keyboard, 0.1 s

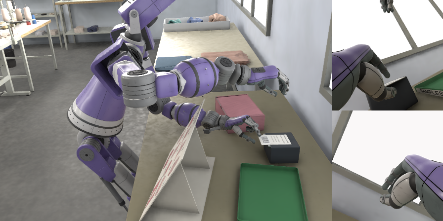R 354 446 1059, 58 80 15, 82 -58 -4, 11, tips 15 34 124, 21 59 125, 4 60 125, -13 60 121. L 323 697 1184, 63 50 -59, -46 86 24, 13, tips 15 -27 125, 15 -67 125, 6 -44 74, -10 -40 66. Base. Camera 1579, -2 43 90, 100 5 0

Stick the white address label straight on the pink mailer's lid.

L> d4 f1 s3
